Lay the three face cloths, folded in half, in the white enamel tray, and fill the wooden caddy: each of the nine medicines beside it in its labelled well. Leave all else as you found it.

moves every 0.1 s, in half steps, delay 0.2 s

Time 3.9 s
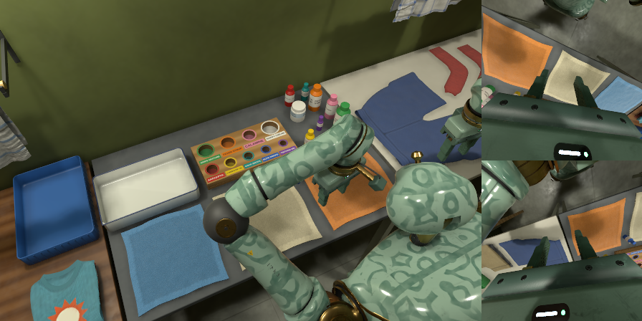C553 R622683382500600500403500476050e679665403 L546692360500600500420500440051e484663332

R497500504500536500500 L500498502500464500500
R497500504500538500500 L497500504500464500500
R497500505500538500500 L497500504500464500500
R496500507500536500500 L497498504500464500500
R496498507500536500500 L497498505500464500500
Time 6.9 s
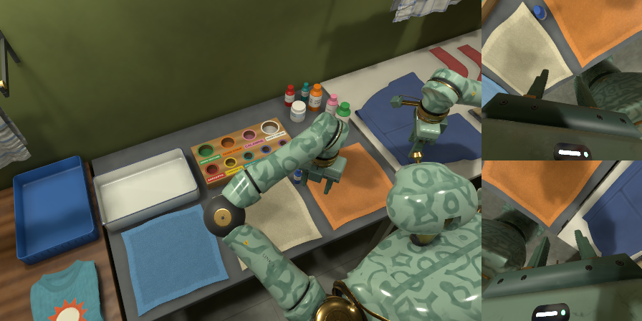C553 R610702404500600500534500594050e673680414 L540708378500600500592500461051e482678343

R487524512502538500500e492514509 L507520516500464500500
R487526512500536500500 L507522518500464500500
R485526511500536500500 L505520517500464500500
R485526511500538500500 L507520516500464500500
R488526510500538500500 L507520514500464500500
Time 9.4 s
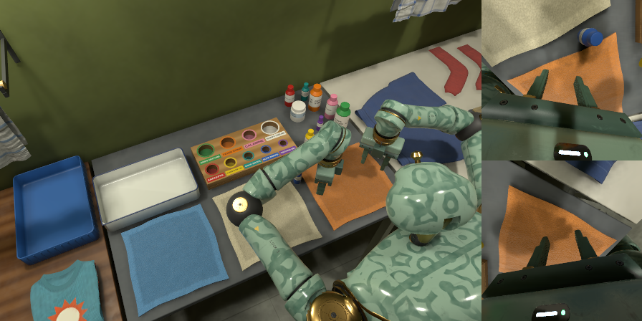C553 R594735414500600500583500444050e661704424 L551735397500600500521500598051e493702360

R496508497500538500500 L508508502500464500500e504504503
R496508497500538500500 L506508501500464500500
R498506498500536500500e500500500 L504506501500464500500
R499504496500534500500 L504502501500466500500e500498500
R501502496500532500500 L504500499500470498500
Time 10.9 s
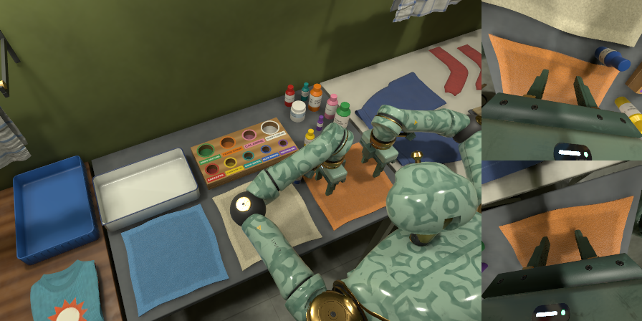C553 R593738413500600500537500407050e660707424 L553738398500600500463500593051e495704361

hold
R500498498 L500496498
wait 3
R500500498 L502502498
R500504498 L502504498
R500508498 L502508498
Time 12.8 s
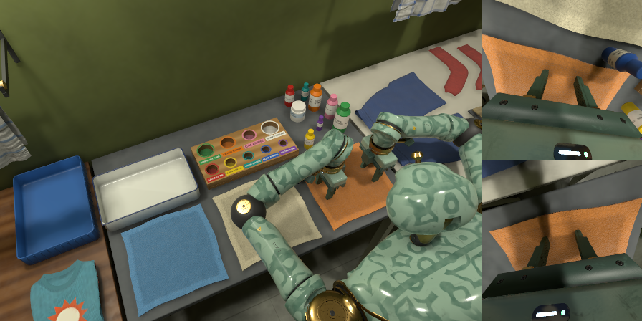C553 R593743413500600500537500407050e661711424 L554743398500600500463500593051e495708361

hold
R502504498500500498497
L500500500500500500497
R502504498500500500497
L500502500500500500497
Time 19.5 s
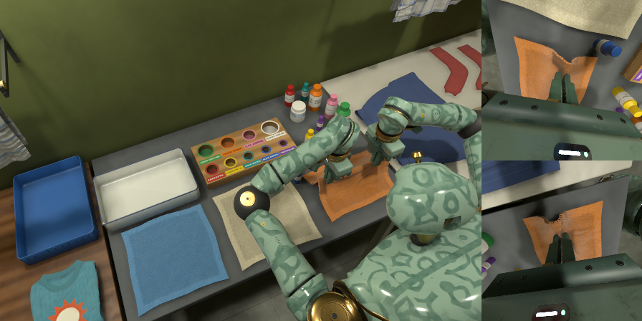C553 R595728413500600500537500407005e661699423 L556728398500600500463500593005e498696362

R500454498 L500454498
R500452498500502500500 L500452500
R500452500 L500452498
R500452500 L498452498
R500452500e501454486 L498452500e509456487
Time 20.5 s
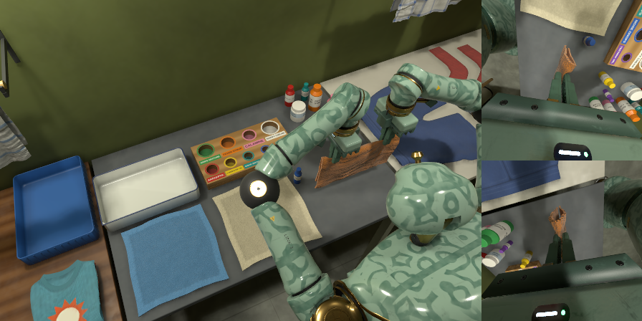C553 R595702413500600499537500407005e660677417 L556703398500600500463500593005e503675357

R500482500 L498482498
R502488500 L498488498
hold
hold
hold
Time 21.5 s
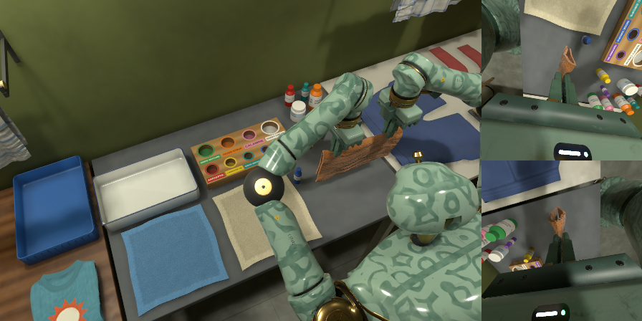C553 R595697413500600500537500407005e660674416 L556697398500600501463500593005e504672356

hold
hold
hold
hold
hold
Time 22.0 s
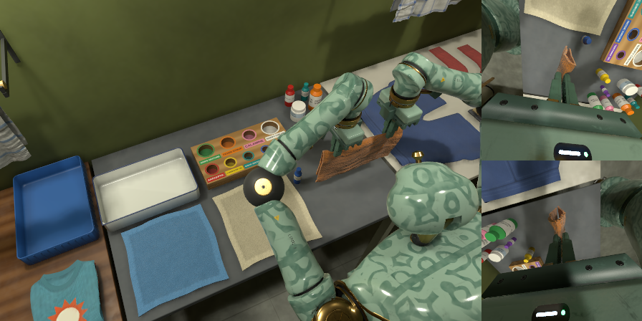C553 R595697413500600500537500407005e660674416 L556698398500600500463500593005e504672356

hold
hold
hold
hold
hold
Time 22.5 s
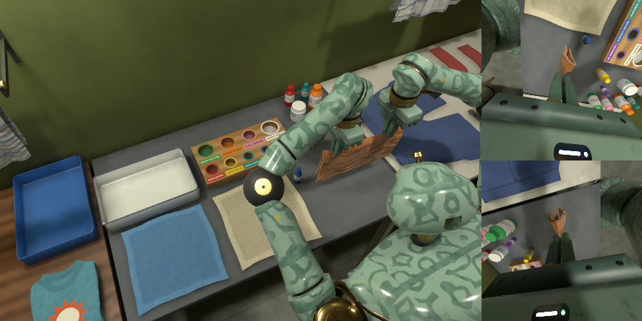C553 R595697413500600500537500407005e660674416 L556698398500600500463500593005e504672356

hold
hold
hold
R500498498
hold
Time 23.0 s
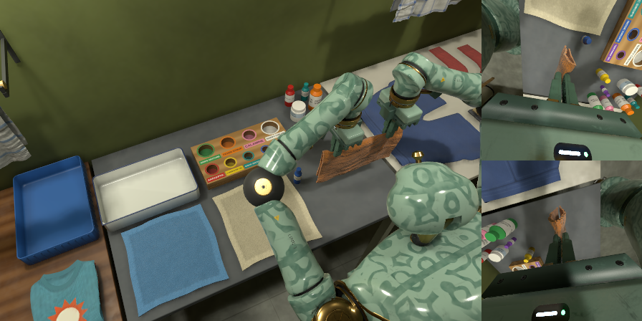C553 R595697413500600500537500407005e660674416 L556698398500600500463500593005e504672356

hold
hold
hold
hold
hold
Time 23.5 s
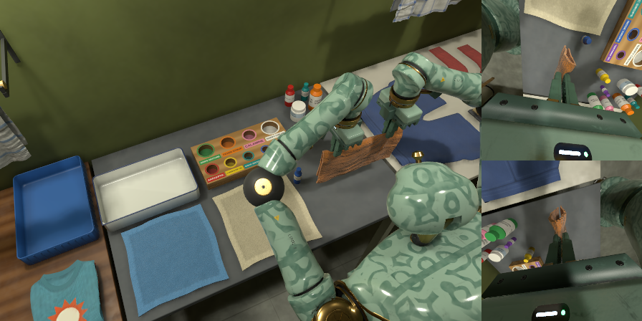C553 R595697413500600500537500407005e660674416 L556698398500600500463500593005e504672356

hold
hold
hold
hold
E508496
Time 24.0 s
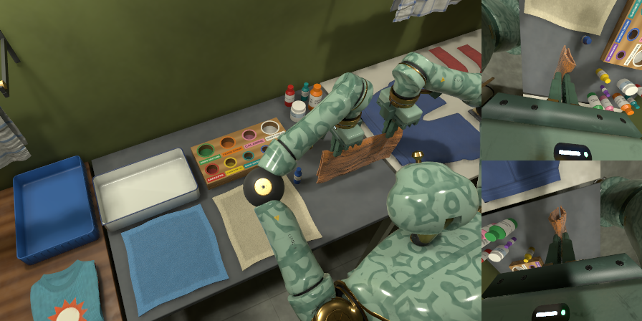C553 R595697413500600500537500407005e660674416 L556698398500600500463500593005e504672356

E527486
E549475
E557470
E545477
hold
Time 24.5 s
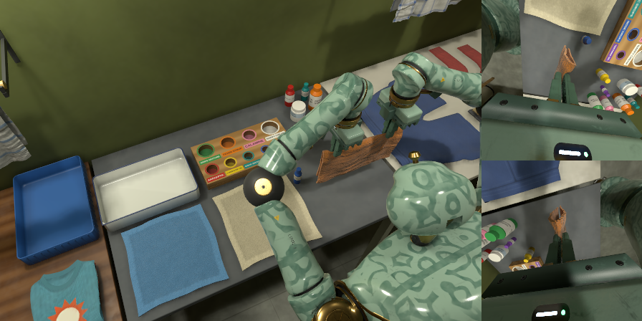C553 R595697413500600500537500407005e660674416 L556698398500600500463500593005e504672356

hold
hold
hold
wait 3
B501505500
B502514500
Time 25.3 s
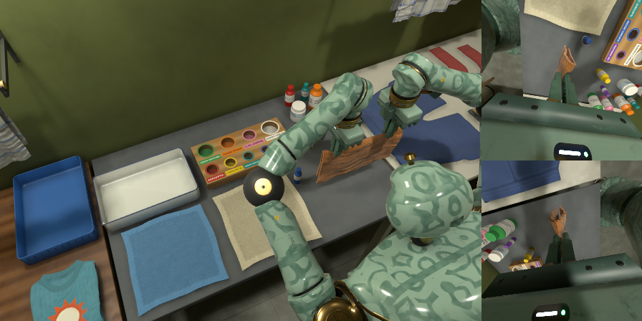C553 R595697413500600500537500407005e660674416 L556698398500600500463500593005e504672356

B503526500
B505537500
B507546500
B508554500
B508560499
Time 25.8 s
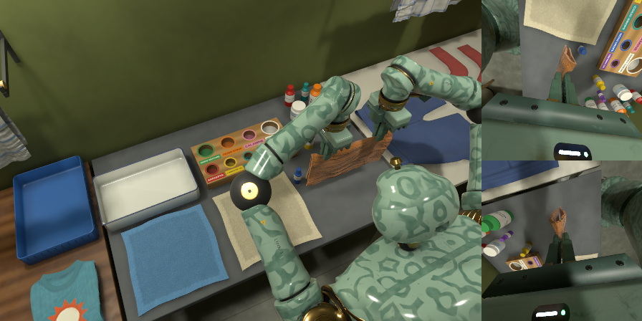C553 R583697409500600500537500407005e644674411 L543697394500600501463500593005e489672351

L499498497 B508563499
B509563500
B509562500
B508558500
B507552500
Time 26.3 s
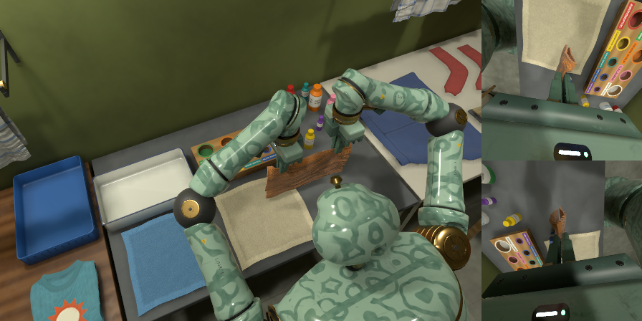C553 R550697399500600500537500407005e612674401 L511697384500600501463500593005e457672341

B506544500
L503498499499500502500 B505535500
B503524500
B501512500
B501505500
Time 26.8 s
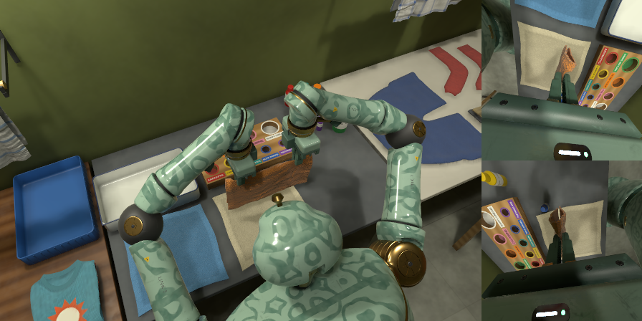C553 R526697391500600500537500407005e591674394 L487697377500600500463500593005e436672334

L503500499 B503507500
R500500500 B505514500
B508521500
B510527500
B512532500
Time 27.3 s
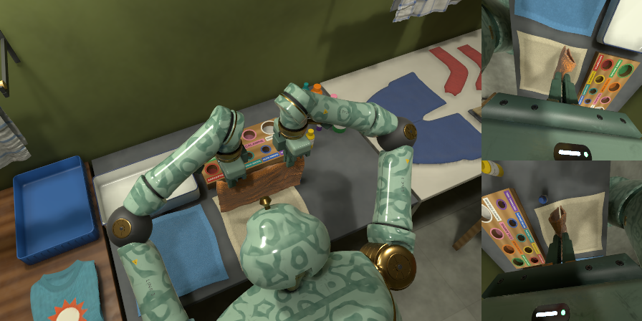C553 R521698390500600499537500407005e584674393 L481698376500600500463500593005e429672333

B514536500
B515538500
B515539500
B514539500
B514538500
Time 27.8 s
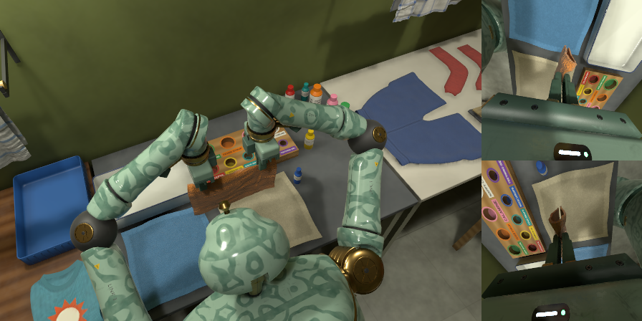C553 R500698389500600500537500407005e563674391 L461698374500600500463500593005e408672332

B513536500
B511531500
B510526500
B508520500
B505514500
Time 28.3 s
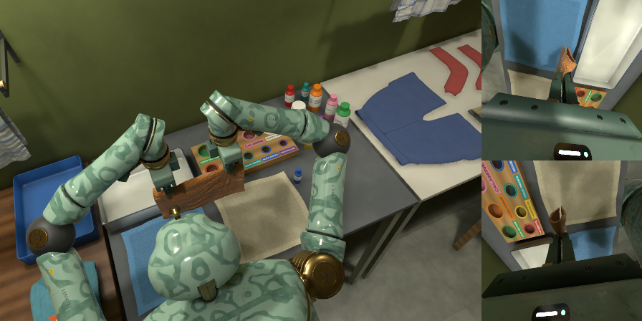C553 R480697387500600500537500407005e543674389 L441698372500600500463500593005e388672330

B502507501
hold
hold
hold
hold
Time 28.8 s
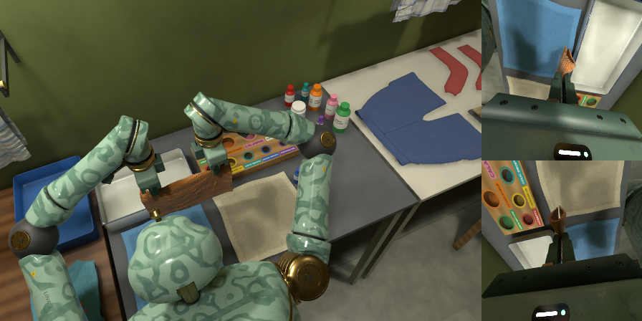C553 R474697386500600500537500407005e539674389 L435698371500600500463500593005e384672329

hold
hold
hold
hold
hold
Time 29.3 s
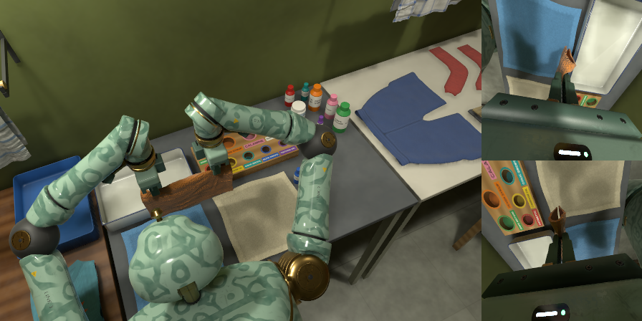C553 R474697386500600500537500407005e539674389 L435698371500600500463500593005e384672329

hold
hold
hold
hold
hold
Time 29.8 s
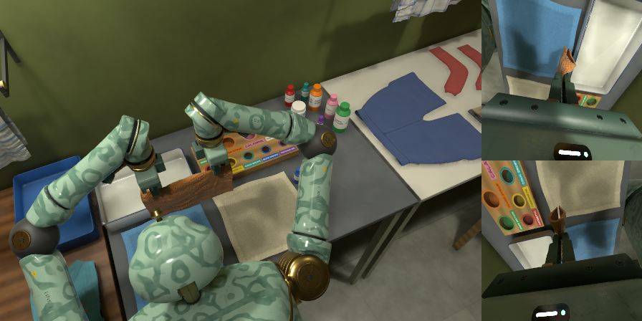C553 R474697386500600500537500407005e539674389 L435698371500600500463500593005e384672329

hold
R499498497 L499498497
R495498496 L495498496
R490500493 L490498493
R486500491 L486500491
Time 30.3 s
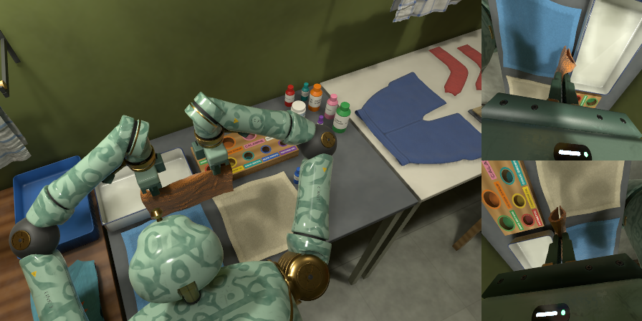C553 R474697386500600500537500407005e539674389 L435698371500600500463500593005e384672329

R482500491 L480500490
R478500490 L477500489
R475500488 L475500488
R473502487 L473502487
R472502489 L472502489
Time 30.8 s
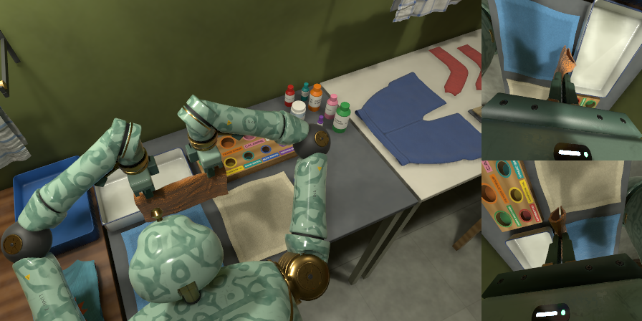C553 R469698384500600500537500407005e533674390 L430698369500600500463500593005e379672326

R474502490 L472502489
R474504490 L474504490
R476504490 L474504490
R477506493 L473504491
R477506493 L475504492
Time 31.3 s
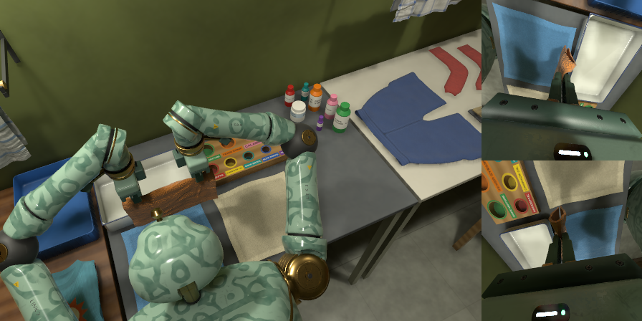C553 R462699381500600499537499407005e526674391 L423699366500600500463500593005e372674322

R477506493 L477506493
R478506494 L477506493
R478506496 L477506493
R478506496 L478506496
R479508499 L477508498
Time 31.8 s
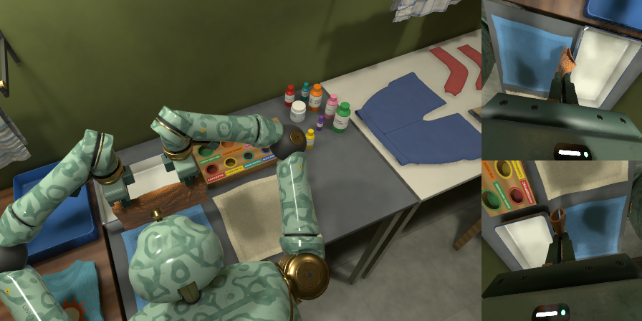C553 R455701380500600499537499407005e519675391 L416701365500600500463500593005e367675319

R478510500 L476508499
R476510504 L472510502
R475510506 L473510505
R478512509 L476512508
R482514514 L480512510
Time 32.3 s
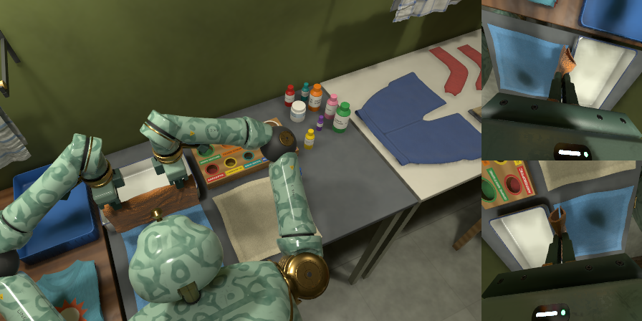C553 R448703380500600499537499407005e513677391 L409704365500600500463500593005e363677316

R488514516 L484512515
R490512520 L489512519
R493510523 L492512521
R495512524 L492512521
R493512523 L491512522
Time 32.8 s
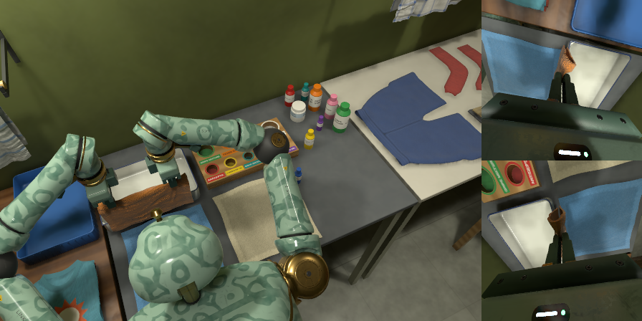C553 R443707385500600499537499407005e510679391 L404707370500600500463500593005e363679317

R494512522 L490512522
R494514522 L490514520
R495516520 L493514519
R495516520 L493516519
R495516520 L491516518
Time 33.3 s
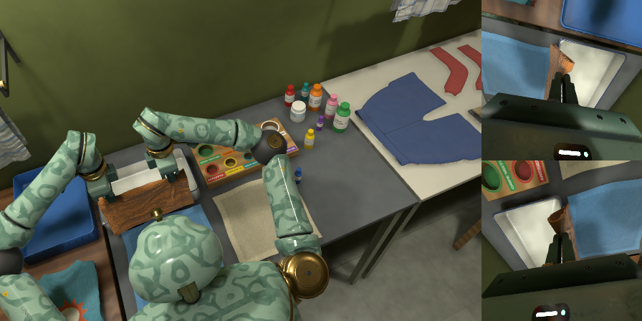C553 R441711391500600499537499407005e509681392 L402711376501600500463500593005e364681320

R495518520 L491516518
R495518520 L491518518
R495518520503500499500 L491518518499500502500
R496518518 L492518516
R498518519 L494518517
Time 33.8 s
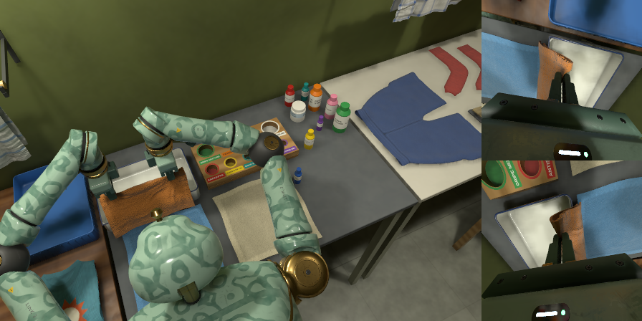C553 R439716396499600499537499407005e507684392 L400716381501600500463500593005e365684322

R498520519 L492518516
R497520516 L493520514
R497520516 L493520514
R497520516 L493520514
R497520516 L493520514
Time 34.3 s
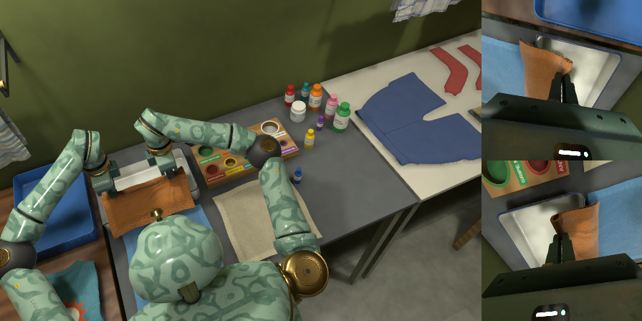C553 R437722401500600499537500407005e506687393 L398722386500600500463501593005e367687324

R496520518 L492520516
R496520518 L492520516
R497520516 L492520516
R498518519 L492518516
R498518519 L492518516
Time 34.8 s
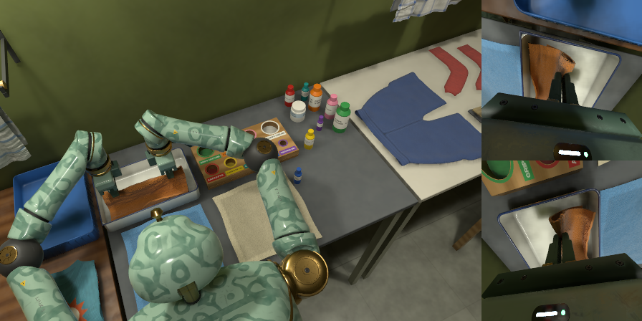C553 R435728406500600499537499407005e504691393 L396728391501600500463501593005e368691327

R496520518 L493518514
R496520518 L492518516
R497518521 L491518518
R497516521 L491516518
R497516521 L491516518501500503500
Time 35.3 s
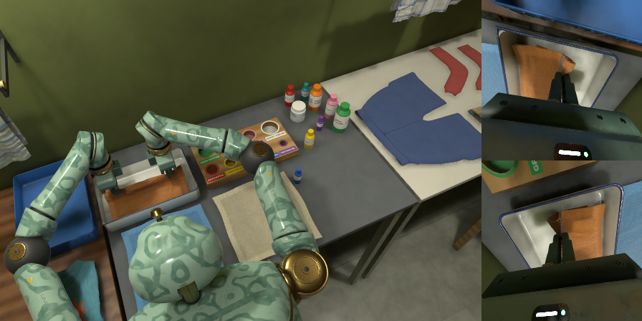C553 R433733411499600499537499407005e501694393 L394733396501600500463501593005e371693329

R495512520 L491514518
R495510520 L491510518
R498506517 L491504514
R500504513 L493502510
R500500509 L494502508
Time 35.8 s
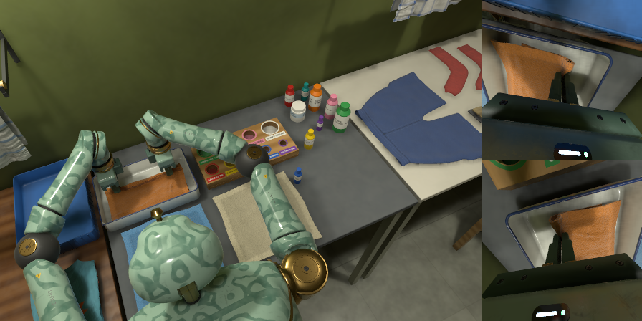C553 R431737416499600499537499407005e498695392 L392737401500600500463500593005e374695332

R501500507 L496500505
hold
R504498502
hold
L498498499
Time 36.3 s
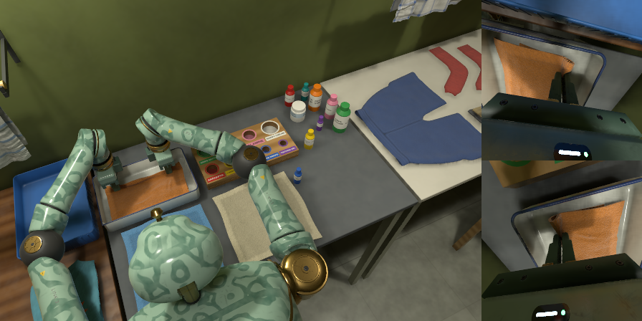C553 R430738418499600499537499407005e497696392 L391738403500600500463500593005e376695333

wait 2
R504496502 L498494499
R503492504 L500492500
R503488504503500499500 L500488500
R502484505504500500500 L497484501504500502500
R501478507504500500500 L496478505
R501474507504500500500 L496472505504500502500
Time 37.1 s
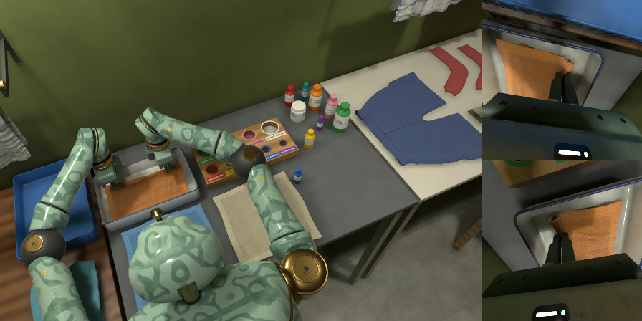C553 R430737418499600500537500407005e496694391 L391737403500600500463500593005e376694333

R503470508506500501500 L497470505505500504500
R500468509508500502500 L497468507506500505500
R500466509508502502500 L495466506507500503500
R500466509508502502500 L495466506507500503500
R500466509507500503500 L495466506507498503500
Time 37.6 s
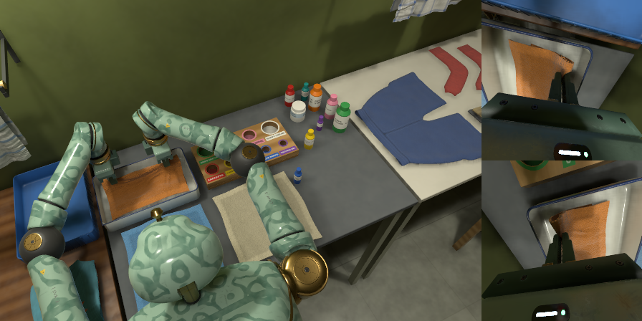C553 R429730420498600505537505407005e495690390 L391730405498600505464494593005e377690333

R502468510507500503500 L497466505507498503500
R502466510508500502500 L497466505507500503500
R501466507508500502500 L496466505509500504500
R501466507508500502500 L496466505507500503500
R501464507508502502500 L496466505506500505500
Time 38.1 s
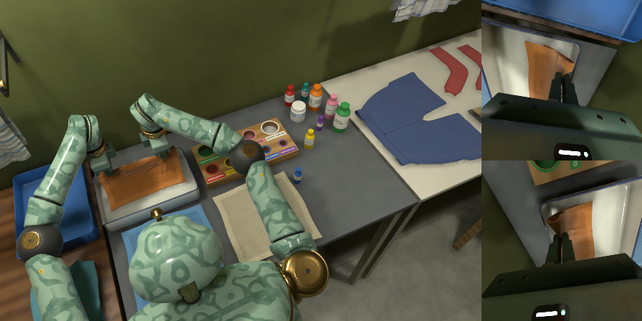C553 R428721422495599510537512408005e495685389 L390721407496599511463488592005e378686332

R503466508508502502500 L497464505506500505500
R503466508508500502500 L496466503505500503500
R501468507506500501500 L496468503505500503500
R502470505504500500500 L496470503
R503474504504500500500 L496474503503498504500
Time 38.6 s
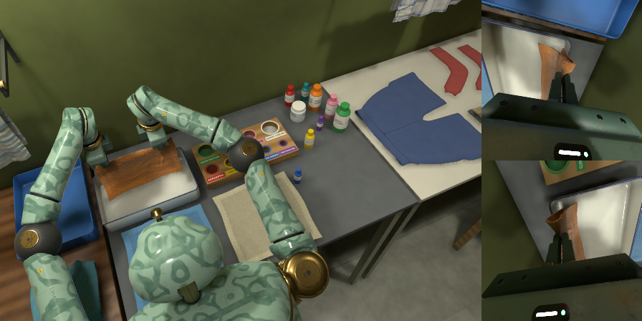C553 R428713424493598516537518409005e494681387 L389713409494598517464482592005e380682332

R503480504 L497480501
R503486504 L498486499504500502500
R504490502502502501500 L498490499
hold
R505496503503500499500
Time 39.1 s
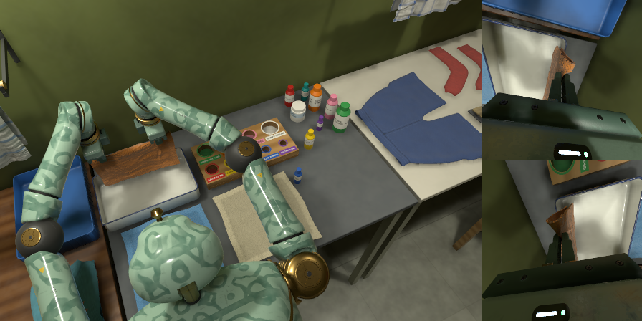C553 R427709425492598518537519409005e493679385 L389708409493598519464479591005e382679332

R504496502
hold
hold
hold
R504498500
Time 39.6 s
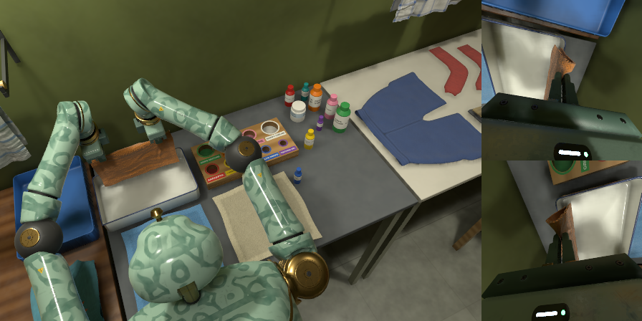C553 R427708425492598518536520409005e493678385 L389708410493598519464479591005e382679332

R504502500 L499500497
R505504498 L500504496
R506508496 L500508496
R506510496 L499512493497498501500
R507514495498500499500 L500514491
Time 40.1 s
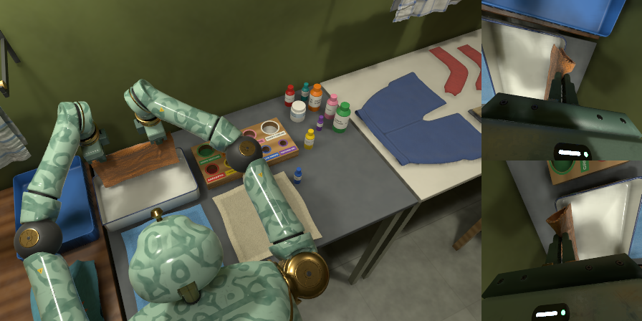C553 R428709424492598518536520409005e495679386 L389709409493598519464479591005e381680332

R507516490 L503514488497500501500
R508514488498502499500 L502514486e482516496
R509512486497502496500 L503514484498500499500
R510514485497500496500 L504512482496500498500
R510514485496500498500 L507512481495500497500
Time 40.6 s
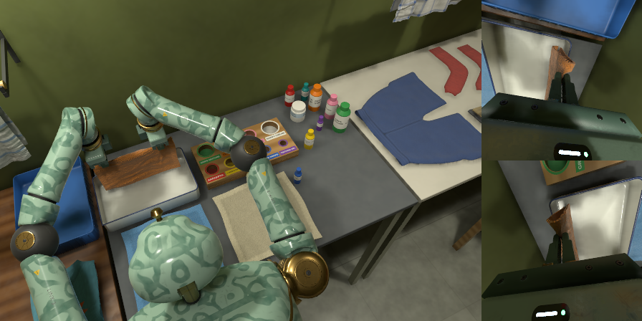C553 R429713422492598516536518409005e497681388 L390714407493598517464481591005e377683331

R512512484495500497500e512512508 L507512481496498500500
R510512483e509514509 L507512481496498500500
R510512483496500498500 L507512481496500498500
R510512483496500498500 L507510481496500498500
R510512483496500498500 L505510480496500498500
